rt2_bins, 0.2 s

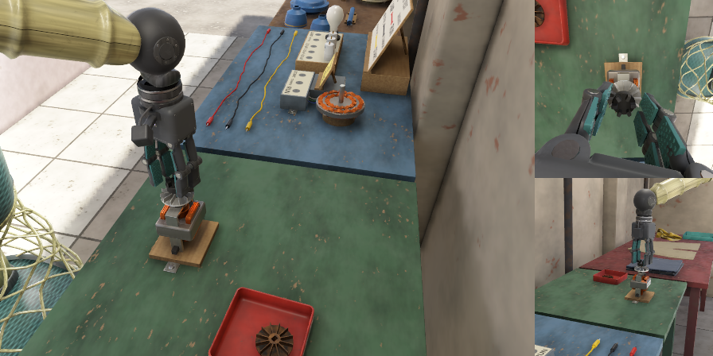R 684 45 942, 0 -1 -100, -98 18 0, 45. Camera 1027 -427 1389, -27 73 -63, 94 35 0

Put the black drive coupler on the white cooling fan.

0 128 128 128 129 129 212 125
